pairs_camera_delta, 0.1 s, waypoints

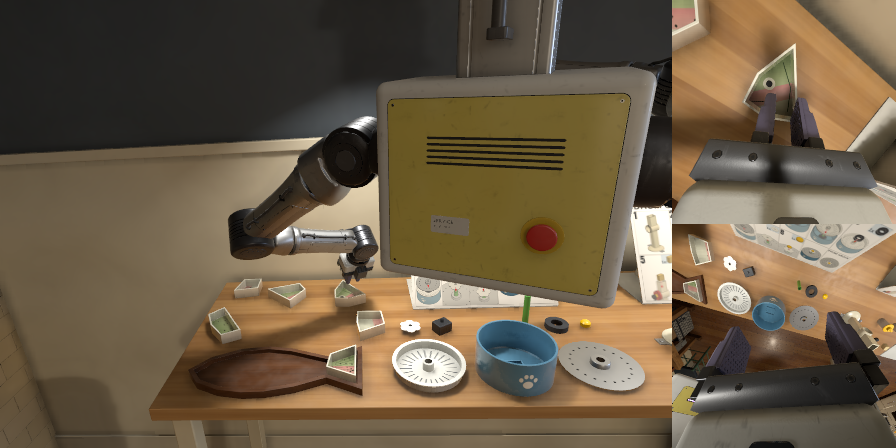R 430 -200 1052, 0 93 37, 91 -15 39, 94. L 48 159 1289, -15 63 76, 93 -18 33, 22. Base. Camera 690, -6 -94 -35

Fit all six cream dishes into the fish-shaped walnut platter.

R: position x=+0 y=+1 z=+0 | L: position x=+5 y=-3 z=+37 rotation rx=-0.1 ry=-10.7 rz=-3.7 | base forward=+0 left=+0 turn_left=+0.0
